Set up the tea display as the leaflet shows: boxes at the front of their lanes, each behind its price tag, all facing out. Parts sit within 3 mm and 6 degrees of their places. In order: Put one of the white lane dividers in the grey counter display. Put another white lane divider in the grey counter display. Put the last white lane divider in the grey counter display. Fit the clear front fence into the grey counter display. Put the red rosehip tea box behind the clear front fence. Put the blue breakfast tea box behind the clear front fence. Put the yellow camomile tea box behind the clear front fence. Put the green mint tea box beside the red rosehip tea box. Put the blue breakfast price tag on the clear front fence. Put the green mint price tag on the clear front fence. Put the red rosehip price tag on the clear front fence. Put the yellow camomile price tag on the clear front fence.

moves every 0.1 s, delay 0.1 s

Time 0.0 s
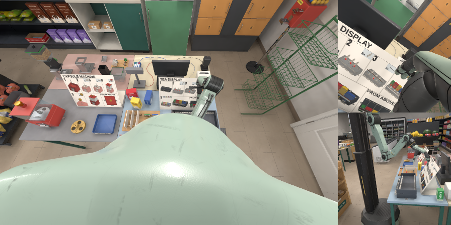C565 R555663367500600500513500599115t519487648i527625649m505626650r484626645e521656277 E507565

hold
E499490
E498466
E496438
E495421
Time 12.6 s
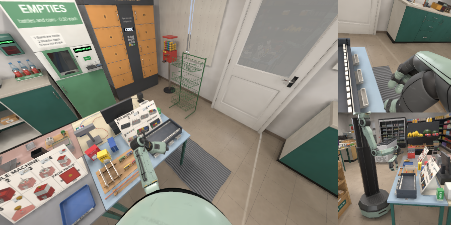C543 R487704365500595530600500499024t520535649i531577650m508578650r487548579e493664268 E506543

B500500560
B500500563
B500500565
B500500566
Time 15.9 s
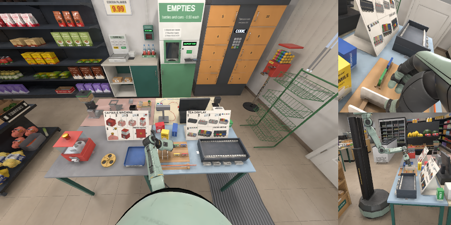C543 R501719379499596530600500502024t520535649i531577650m508578650r487548579e495662275 E506543

R500518500
R500515500t500505500i500496500m500495500
R500512500t500505500i500495500m500495500
R500508500t500505500m500495500
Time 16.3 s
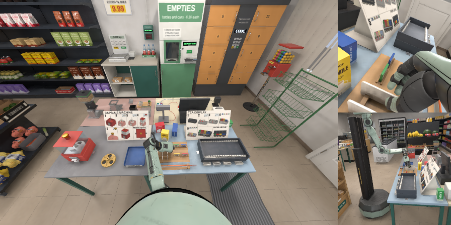C543 R501726379499596530600500502014t520540649i531574650m508573650r487548579e495662276 E506543

R500504500t500505500i500495500m500495500
Rt500505500i500495500m500495500
Rt500505500i500495500m500495500
Rt499500500i500495500m500500499
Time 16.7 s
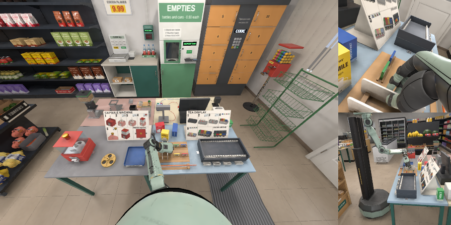C543 R501729379499595530600500502003t520546649i531568650m508567650r487548579e495662276 E506543

Rt500505498i500498499m500498499
R500498500t501513495i499496498m499495497r499501498
R501494500t502520493i498493497m499491497r500500496
R502487500t502520493i498491497m499491496
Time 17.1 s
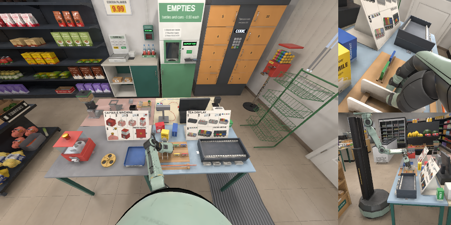C543 R501728379499596530600500502000t520547649i531566650m508566650r487548579e495662276 E506543

R504481499r500500497
R512473497i498491496r500500497
R522467495m500491495r500500497
R533463493r500500497
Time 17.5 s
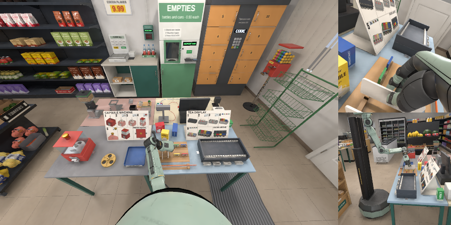C543 R503720378499595530600500502000t520548649i531566650m508566650r487549574e496663274 E506543

R542464491500499500500r500501497
R548469490
R553477490500499499500r500501497
R556486491
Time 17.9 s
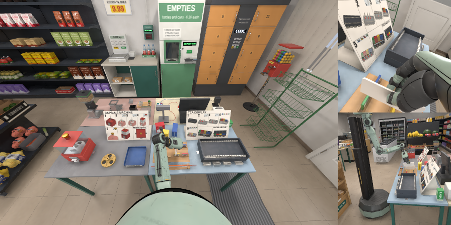C543 R520705375498595530600501503000t520548649i531566650m509566649r487549571e501665268 E506543

R558494491
R559498493500499499500r500502498
R559499495
R560500497
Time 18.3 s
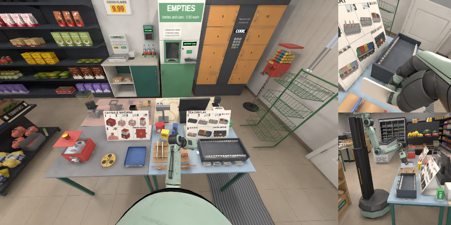C543 R546701371498596529600501505000t520548649i531566650m509566649r487550568e507666265 E506543

R560500499500500499500
R560500501
R560500503501499499500
R560500505
